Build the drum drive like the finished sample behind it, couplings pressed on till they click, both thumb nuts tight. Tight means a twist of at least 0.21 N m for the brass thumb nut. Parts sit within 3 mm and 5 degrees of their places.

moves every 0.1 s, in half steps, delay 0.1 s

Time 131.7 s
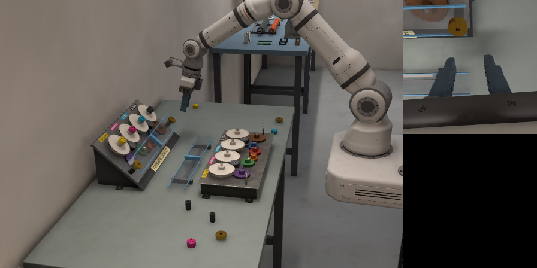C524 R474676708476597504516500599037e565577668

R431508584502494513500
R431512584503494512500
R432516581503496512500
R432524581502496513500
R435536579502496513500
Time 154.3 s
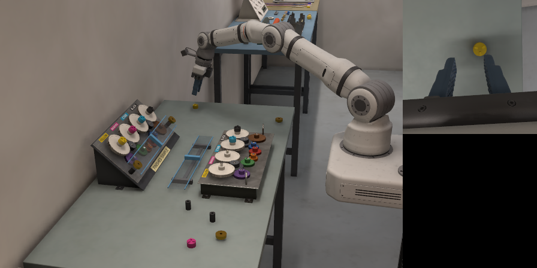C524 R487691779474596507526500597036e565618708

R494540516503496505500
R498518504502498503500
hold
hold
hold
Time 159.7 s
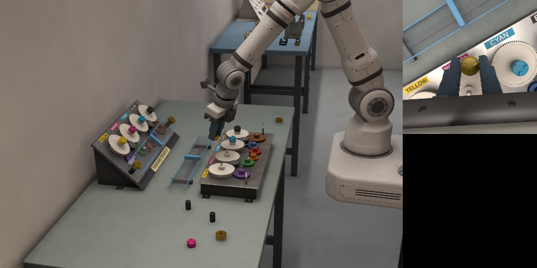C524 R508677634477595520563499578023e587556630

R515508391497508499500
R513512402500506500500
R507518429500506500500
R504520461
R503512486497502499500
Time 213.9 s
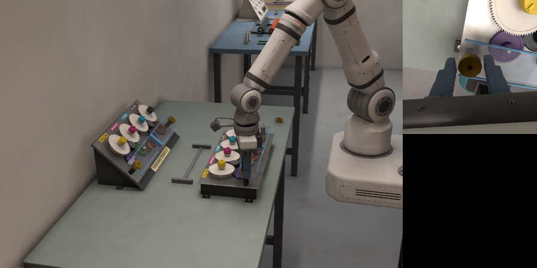C524 R529685591500600500475500597036e587558618

R500500500500394500500
R500498500500392500500
R500498500500392500500
R500500500500394500500
R500500500500394500500
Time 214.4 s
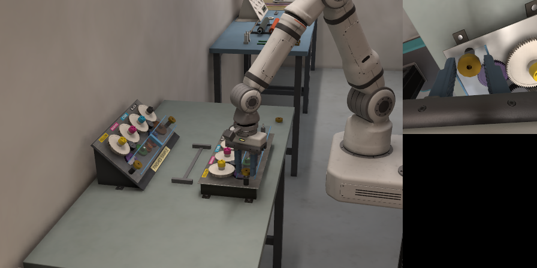C524 R529685591500600500405500533036e587558618

R500500500500392500500
R501498502500392500500
R501500502500394500500
R500500500500394500500
R500500500500396500500
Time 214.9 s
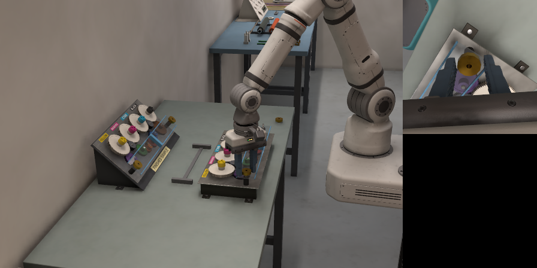C524 R529685591500600500420500440036e587558618

R500498500500428500500
R500500500500470500500
R500500500
R502500499500500500465
hold
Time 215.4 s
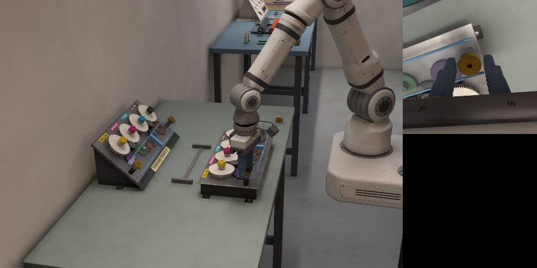C524 R529685591500600500452500412036e587558618

hold
hold
hold
hold
R500500500500504500500
R500500500500536500500
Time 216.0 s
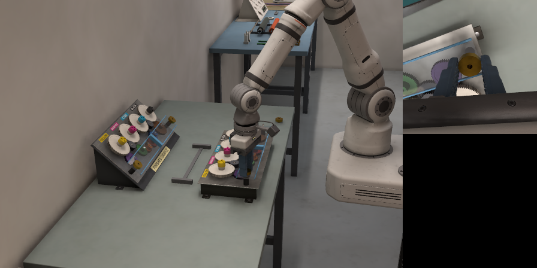C524 R530685591500600500452500412029e587558618

R500500500500576500500
R500500500500600500500
R500500500500606500500
R500500500500606500500
R500500500500606500500
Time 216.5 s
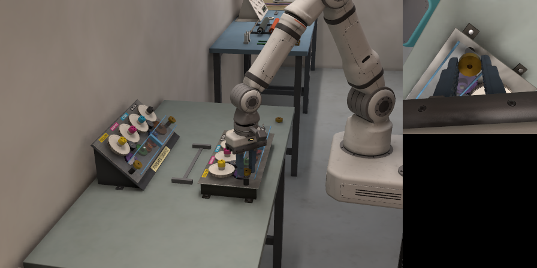C524 R530685591500600500405500469029e587558618

R497500499500606500500
R497500499500606500500
R497500499500606500500
R497500499500606500500
R497500499500606500500
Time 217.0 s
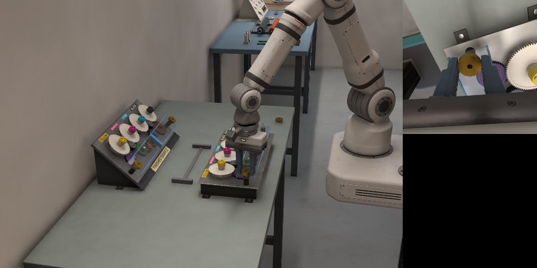C524 R530685591500600499421500561029e587558618

R497500499500606500500
R497500499500606500500
R497500499500606500500
R497500499500606500500
R497500499500606500500
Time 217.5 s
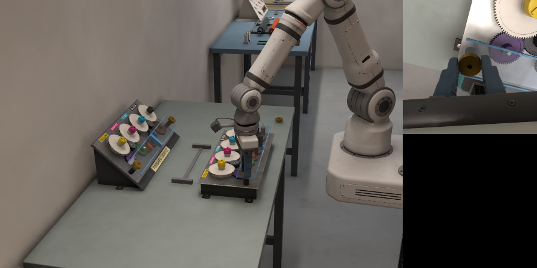C524 R530685591500600500506500600028e587558618

R498500501500606500500
R498500501500606500500
R498500501501606502500
R498500501501606502500
R498500501500606500500
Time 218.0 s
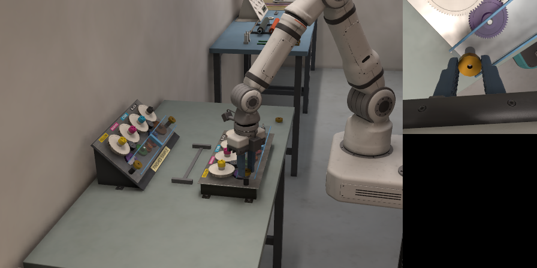C524 R530685591499600500586501551028e588558618

R498500501500606500500
R498500501500606500500
R498500501500606500500
R498500501502606499500
R498500501502604499500
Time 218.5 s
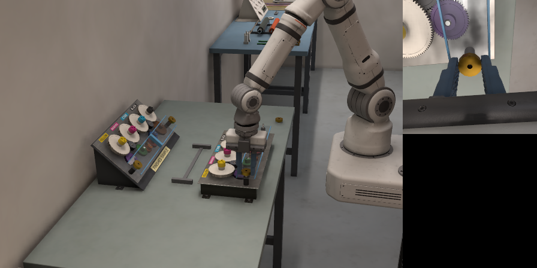C524 R530685591500600500591500458028e587558618

R498500501500572500500
R498500501500530500500
hold
hold
R498500501500500500510
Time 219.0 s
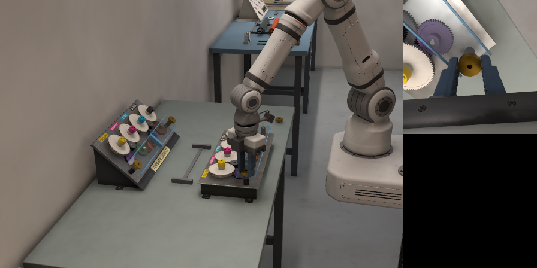C524 R530685591500600500565500424028e587558618

R498500501500500500507
hold
hold
R502500499500496500500
R502500499500464500500
R500500500500422500500
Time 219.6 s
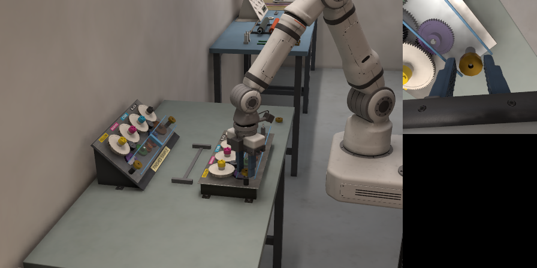C524 R530685591500600500568500427035e587558618

R500500500500398500500
R500498500500394500500
R500498500500394500500
R500500500500394500500
R500500500500392500500
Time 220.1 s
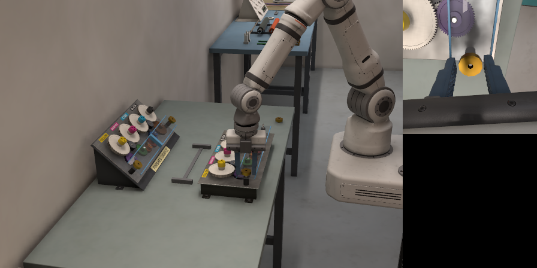C524 R529685591500600500600500510035e587558618

R500500500499392498500
R500500500499394498500
R500500500500394500500
R500500500500392500500
R500498500500392500500
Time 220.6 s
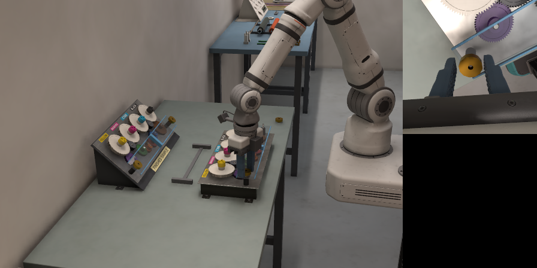C524 R529685591500600500547500588035e587558618

R500500500500394500500
R500500500500394500500
R502500499500394500500
R500500500500394500500
R501500502500392500500
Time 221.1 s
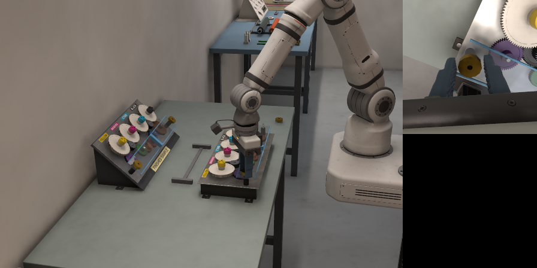C524 R530685591500600500453500588035e587558618

R500500500500392500500
R500498500500394500500
R500498500500394500500
R500500500500392500500
R500500500500392500500
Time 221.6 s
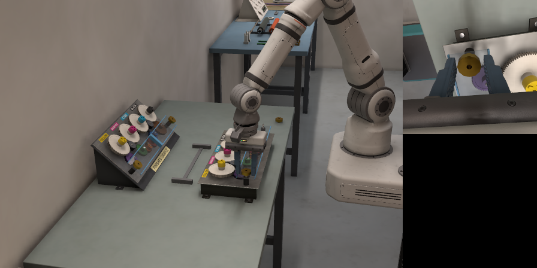C524 R529685591500600500400500510035e587558618

R500500500500394500500
R501500502500394500500
R501500502500392500500
R500500500500396500500
R500498500500428500500
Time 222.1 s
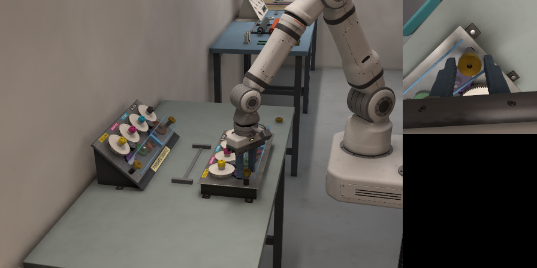C524 R530685591500600500437500423035e587558618

R500500500500470500500
R500500500
R500500500500500500465
hold
hold
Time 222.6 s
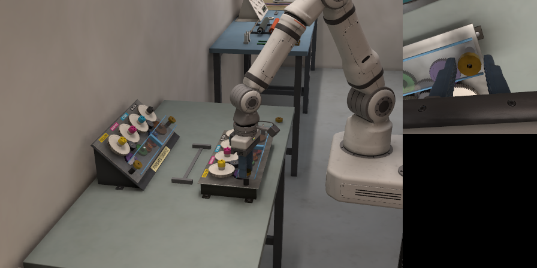C524 R529685591500600500456500410030e587558618

hold
R500500500500504500500
R500500500500536500500
R500500500500578500500
R500500500500604500500
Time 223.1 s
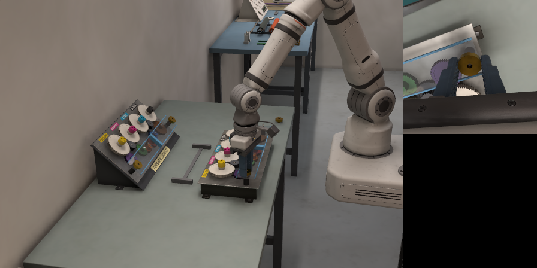C524 R530685592500600500433500426029e587558618

R499500498500610500500
R499500498500610500500
R499500498500610500500
R499500498500610500500
R499500498500610500500
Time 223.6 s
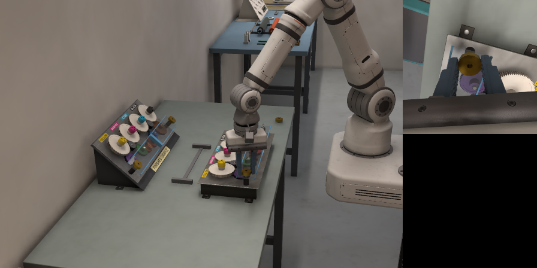C524 R530685592500600500400500507029e587558618

R499500498500610500500
R499500498500610500500
R497500499500610500500
R497500499500610500500
R497500499500610500500
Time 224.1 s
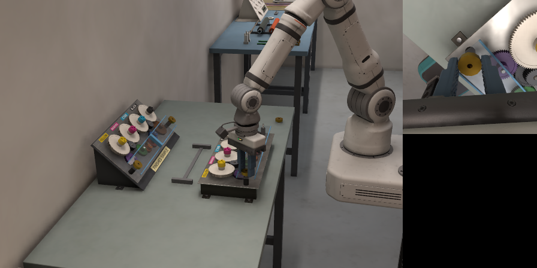C524 R530685591500600500462500593029e587558618

R497500499500610500500
R497500499500610500500
R496500501500610500500
R496500501500610500500
R496500501502610499500
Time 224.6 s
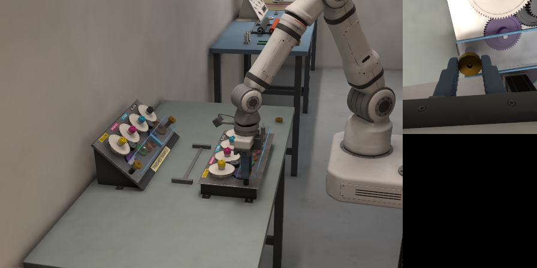C524 R530685591500600499550501587029e587558618

R497500502503608501500
R497500502503608501500
R497500502500610500500
R498500501500610500500
R498500501500610500500
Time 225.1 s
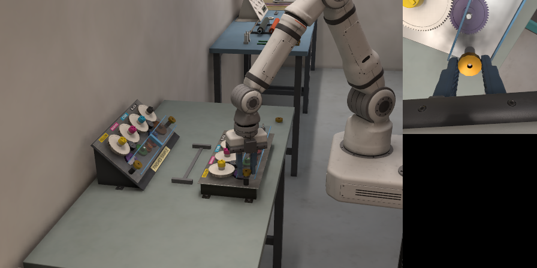C524 R530685591500600500600500505029e587558618

R498500501500610500500
R499500503502610499500
R499500503502608499500
R499500503500574500500
R501500502500530500500
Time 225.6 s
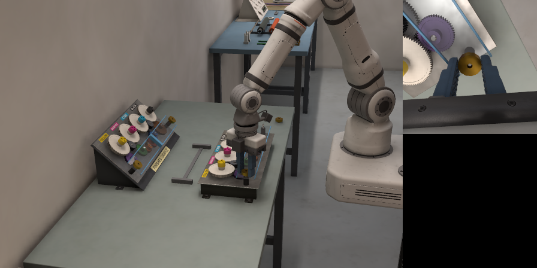C524 R530685591500600500560500420029e587558618

R501500502500506500500
hold
R501500502500500500510
R501500502500500500507
hold
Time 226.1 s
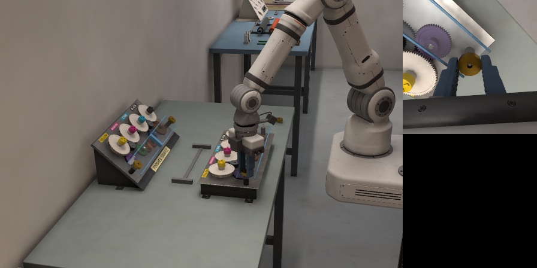C524 R530685591500600500554500416032e587558618

hold
R499498498500496500500
R499498498500464500500
R500500500500424500500
R501500502500400500500
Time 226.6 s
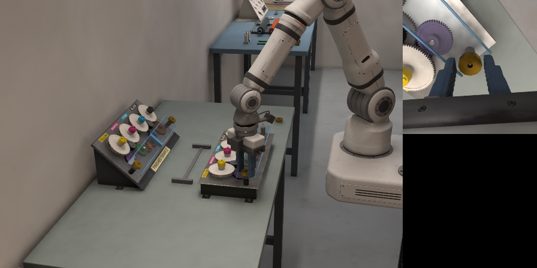C524 R529685591500600500575500434036e587558618

R500500500500394500500
R500500500500392500500
R500500500500392500500
R500500500500392500500
R500500500500394500500
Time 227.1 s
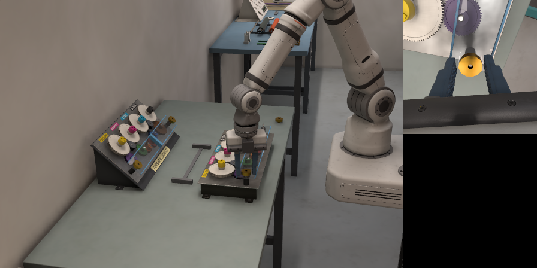C524 R529685591500600500597500526036e587558618

R500500500500394500500
R500500500500394500500
R500498500500392500500
R500498500500392500500
R500500500499394498500
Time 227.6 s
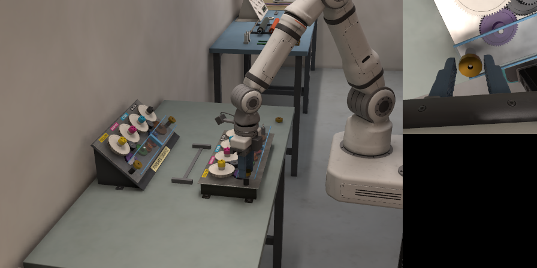C524 R530685591499600500523500597036e587558618

R500500500499394498500
R500500500500392500500
R500500500500392500500
R500500500500394500500
R500500500500394500500
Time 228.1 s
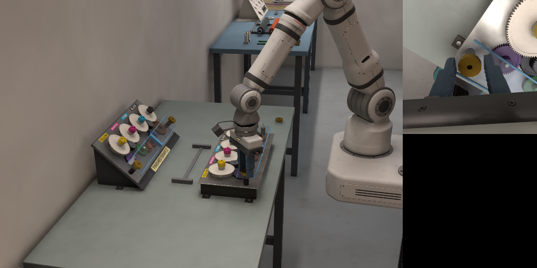C524 R529685591500600500439500580036e587558618

R501500502500394500500
R503498501500392500500
R500500500500392500500
R500500500500394500500
R500500500500394500500
